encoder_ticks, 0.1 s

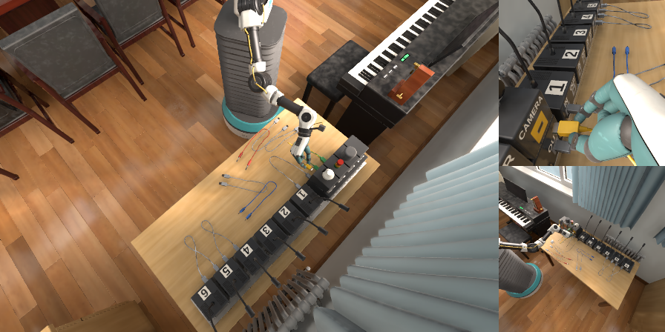R joints 26 45 62 -10 -70 129, 469 -741 132, 56 -38 -73, -57 -82 -1, 4, tips 14 35 125, 17 61 126, 6 45 62, -10 42 56, -22 42 51. Torso joints 325. Base. Camera 325 -1207 1199, -10 33 -94, 96 29 0
2343,2559,2758,1937,1250,3518,4,14,35,125,17,61,126,6,45,62,-10,42,56,-22,42,51,325,0,0,2048

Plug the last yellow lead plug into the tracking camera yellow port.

2381,2542,2715,1913,1262,3505,0,17,58,116,20,38,117,6,44,63,-11,43,56,-21,41,52,325,0,0,2048
